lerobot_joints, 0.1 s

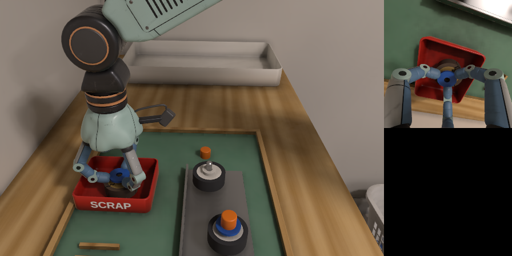R joints -9 42 67 -2 61 -75, 592 98 43, -1 0 -100, 9 100 0, 31, tips 0 -24 132, 20 11 132, -20 11 132. Torso joints 211. Base. Camera 389 488 422, 16 -83 -54, -98 -19 1
{"j1.pos": -9.1, "j2.pos": 42.3, "j3.pos": 67.3, "j4.pos": -1.8, "j5.pos": 60.8, "j6.pos": -74.9, "grip.pos": 22, "thumb_x.pos": 0.0, "thumb_y.pos": -24.4, "thumb_z.pos": 131.6, "index_x.pos": 19.6, "index_y.pos": 11.0, "index_z.pos": 131.9, "middle_x.pos": -20.4, "middle_y.pos": 10.9, "middle_z.pos": 131.7, "t1.pos": 210.5, "forward.pos": 0.0, "left.pos": 0.0, "turn_left.pos": 0.0}

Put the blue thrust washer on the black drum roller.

{"j1.pos": -9.1, "j2.pos": 42.1, "j3.pos": 67.3, "j4.pos": -1.8, "j5.pos": 61.1, "j6.pos": -74.9, "grip.pos": 11, "thumb_x.pos": 0.0, "thumb_y.pos": -22.4, "thumb_z.pos": 131.3, "index_x.pos": 16.9, "index_y.pos": 9.3, "index_z.pos": 130.6, "middle_x.pos": -16.6, "middle_y.pos": 9.4, "middle_z.pos": 130.4, "t1.pos": 210.5, "forward.pos": 0.0, "left.pos": 0.0, "turn_left.pos": 0.0}
